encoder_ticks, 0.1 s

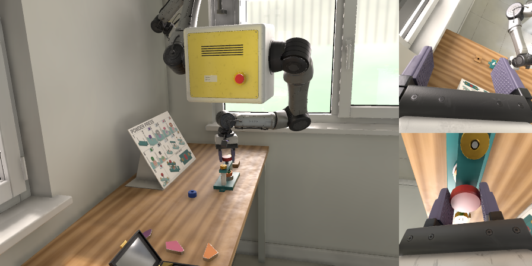R joints 44 1 -113 120 -140 97 -79, 116 64 115, 0 0 -100, -42 91 0, 43. L joints 150 -5 125 113 -111 -100 37, 419 361 615, 33 -75 -57, -91 -40 0, 94. Torso joints 534. Base. Camera -1312 -434 620, 89 39 -25, 39 -92 -4
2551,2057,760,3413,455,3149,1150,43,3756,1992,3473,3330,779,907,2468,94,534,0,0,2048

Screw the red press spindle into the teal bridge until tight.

2507,2074,797,3410,427,3179,1446,34,3756,1992,3473,3329,780,907,2469,94,534,0,0,2048
